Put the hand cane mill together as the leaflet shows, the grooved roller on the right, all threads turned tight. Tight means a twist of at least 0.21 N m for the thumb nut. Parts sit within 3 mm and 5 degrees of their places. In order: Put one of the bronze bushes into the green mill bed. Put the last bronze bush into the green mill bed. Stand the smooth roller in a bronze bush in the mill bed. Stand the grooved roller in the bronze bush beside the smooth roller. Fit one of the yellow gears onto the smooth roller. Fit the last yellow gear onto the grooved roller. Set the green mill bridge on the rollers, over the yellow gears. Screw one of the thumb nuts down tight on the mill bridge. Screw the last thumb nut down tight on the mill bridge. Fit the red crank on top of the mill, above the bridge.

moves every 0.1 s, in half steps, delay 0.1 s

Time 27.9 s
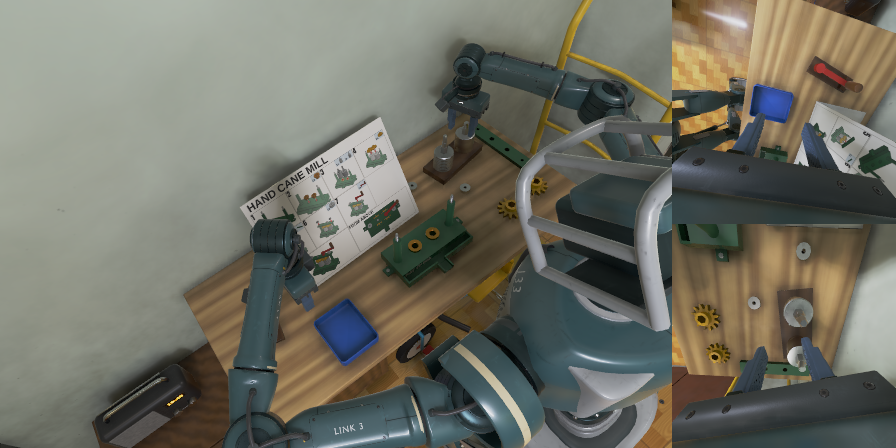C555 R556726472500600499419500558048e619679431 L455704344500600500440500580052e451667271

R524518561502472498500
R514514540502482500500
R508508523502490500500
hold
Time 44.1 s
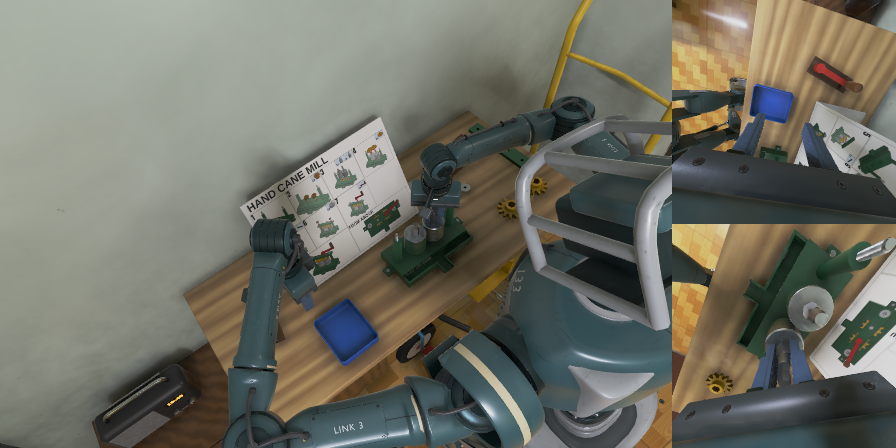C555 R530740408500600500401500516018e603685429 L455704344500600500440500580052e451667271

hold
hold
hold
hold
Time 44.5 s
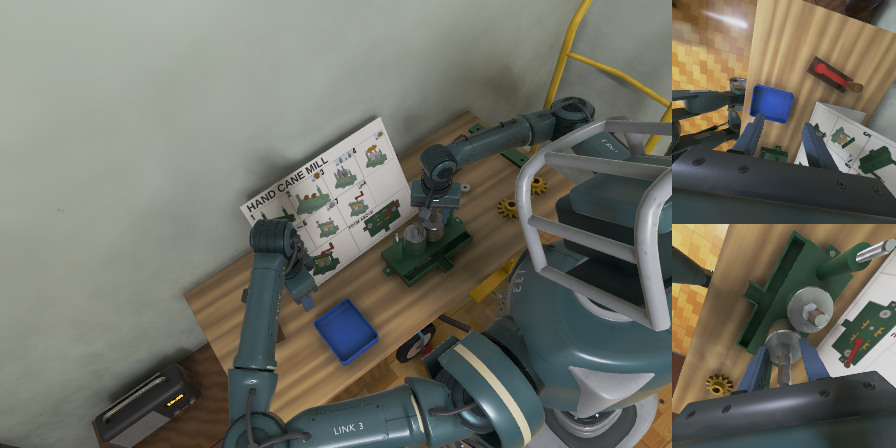C555 R530740408500600500401500516046e602686429 L455704344500600500440500580052e451667271

hold
hold
R500492500
R500482500
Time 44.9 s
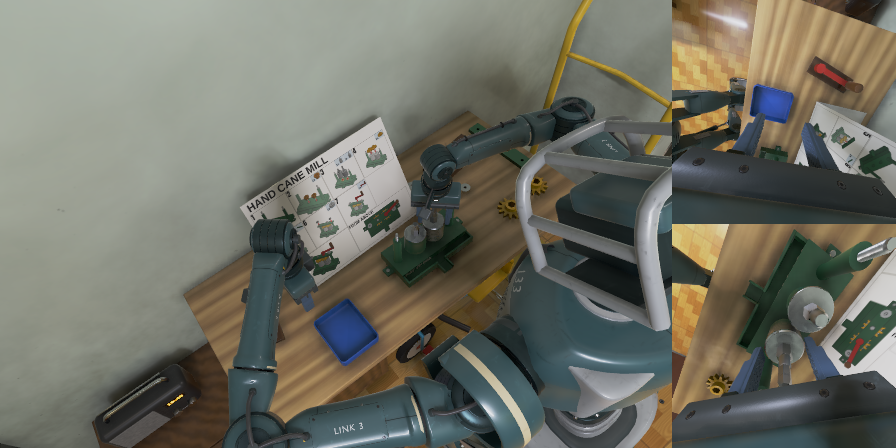C555 R530740408500600500401500516056e603686429 L455704344500600500440500580052e451667271

R500468502
R500456502
R502446502
R506442503
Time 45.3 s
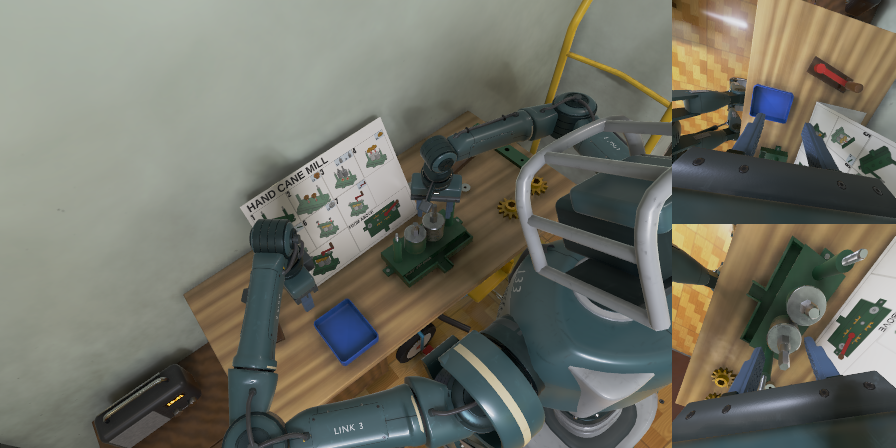C555 R530734408500600500401500516056e602683429 L455704344500600500440500580052e451667271

R519446508
R537458514
R560474522
R579486530498502500500e581494510
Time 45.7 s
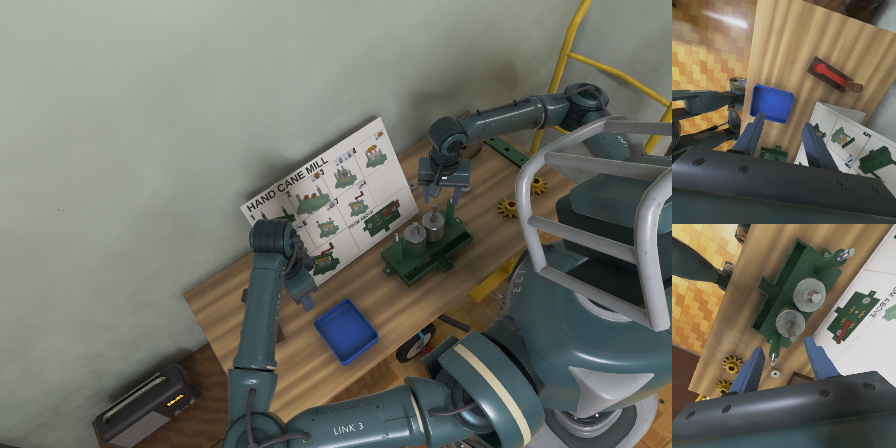C555 R536723410500600500401500516056e606678430 L455704344500600500440500580052e451667271

R591498535e596496503
R593510535500504500500
R591526533
R585540530500502498500
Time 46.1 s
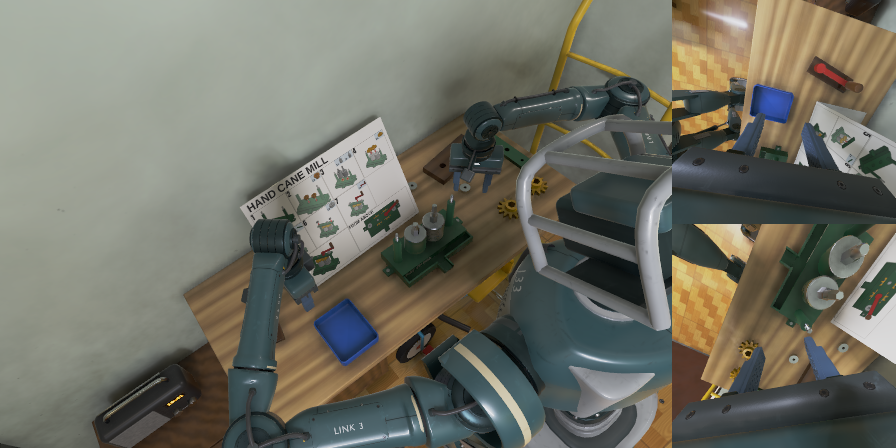C555 R555723418499600500402499519056e626678431 L455704344500600500440500580052e451667271

R580556528500502498500
R574568527
R572574527500502500500
R570574527500504498500
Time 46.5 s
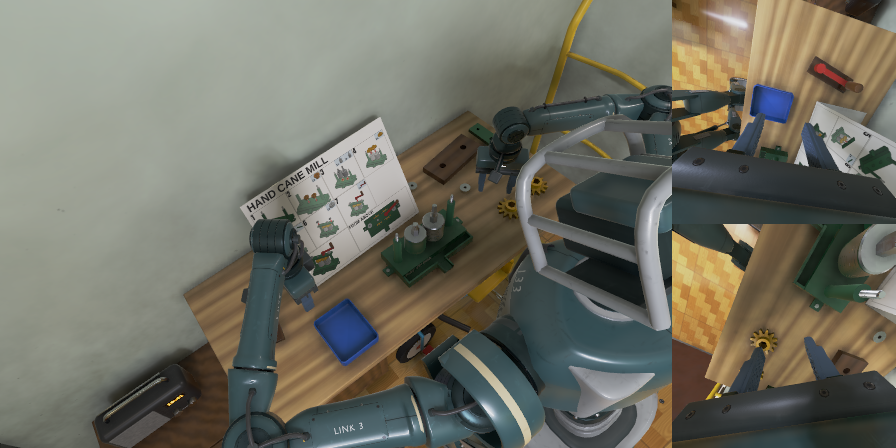C555 R571736424500600500402500520056e645682427 L455704344500600500440500580052e451667271

R564568524
R554558519500502500500
R539540514
R525526508
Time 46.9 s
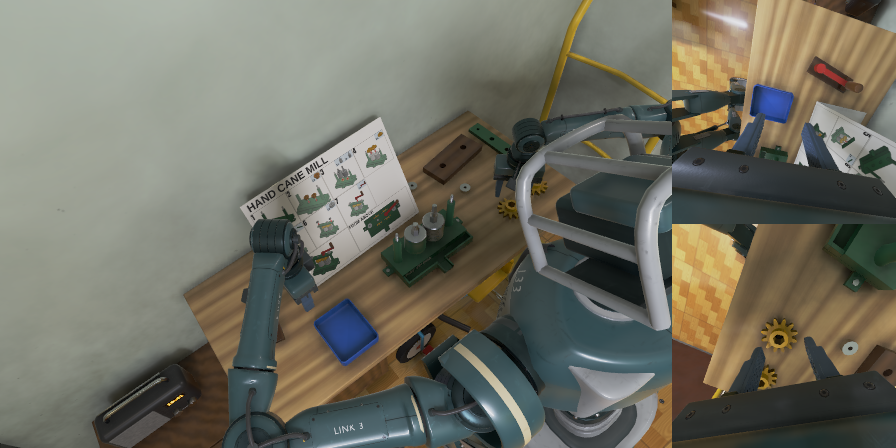C555 R584749429500600500402500522056e657686421 L455704344500600500440500580052e451667271

R512512505
hold
hold
hold
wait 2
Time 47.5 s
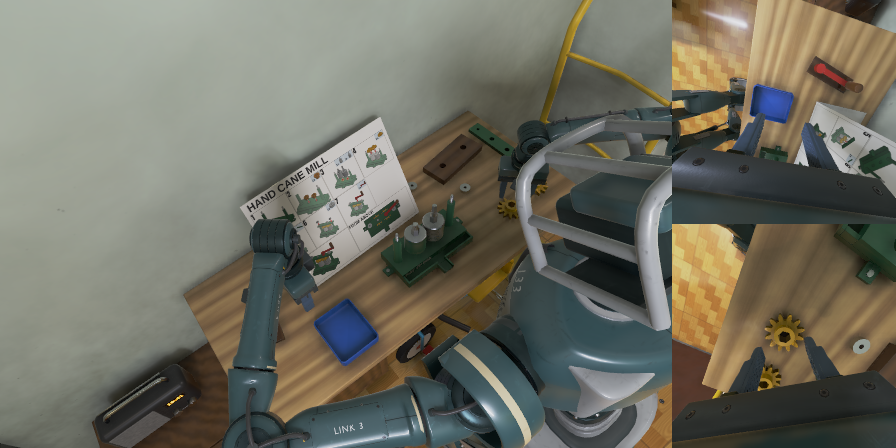C555 R586752430500600500402500522056e660686419 L455704344500600500440500580052e451667271

hold
R498500498
hold
R500500500
hold
R500502500
R500512500
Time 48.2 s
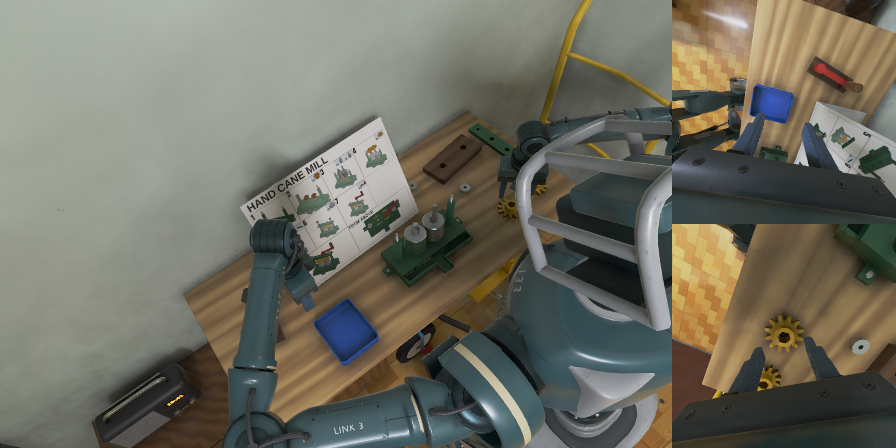C555 R586751430500600500402500522056e660686419 L455704344500600500440500580052e451667271

R500524500
R500538500
R498546498
R500538498
